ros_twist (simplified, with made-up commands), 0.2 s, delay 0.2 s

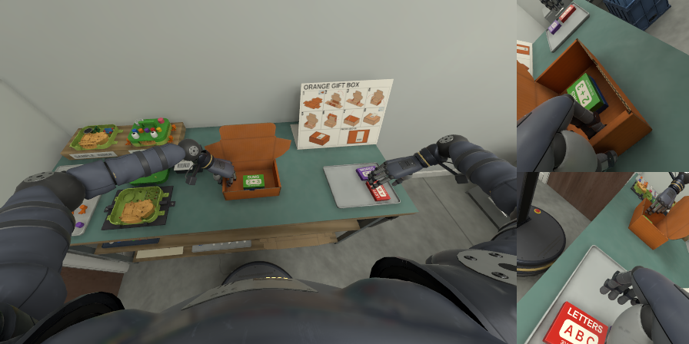R 410 -542 73, 1 0 -100, 0 100 0, 75, tips 15 2 124, 21 92 126, 4 92 125, -13 92 121, -28 94 108. L 500 89 41, 2 7 -100, 8 99 7, 4, tips 16 -33 124, 23 -53 125, 5 -52 124, -10 -44 56, -22 -41 50. Base. Head -6 56. Camera 121 -8 669, 56 -6 -83, -10 -99 0

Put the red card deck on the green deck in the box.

right_twist: {linear: {x: 0.000, y: 0.000, z: 0.000}, angular: {x: 0.00, y: 0.00, z: 0.00}}
right_gripper: {position: 0.075}
right_thumb: {thumb_x: 0.000, thumb_y: 0.000, thumb_z: 0.000}
right_index: {index_x: 0.000, index_y: 0.000, index_z: 0.000}
right_middle: {middle_x: 0.000, middle_y: 0.000, middle_z: 0.000}
right_ring: {ring_x: 0.000, ring_y: 0.000, ring_z: 0.000}
right_little: {little_x: 0.000, little_y: 0.000, little_z: 0.000}
left_twist: {linear: {x: 0.000, y: 0.000, z: 0.000}, angular: {x: 0.00, y: 0.00, z: 0.00}}
left_gripper: {position: 0.000}
left_thumb: {thumb_x: 0.000, thumb_y: 0.000, thumb_z: 0.000}
left_index: {index_x: 0.000, index_y: 0.000, index_z: 0.000}
left_middle: {middle_x: 0.000, middle_y: 0.000, middle_z: 0.000}
left_ring: {ring_x: 0.000, ring_y: 0.000, ring_z: 0.000}
left_little: {little_x: 0.000, little_y: 0.000, little_z: 0.000}
cmd_vel: {linear: {x: 0.000, y: 0.000}, angular: {z: 0.00}}
head: {pan: 0.00, tilt: 0.00}
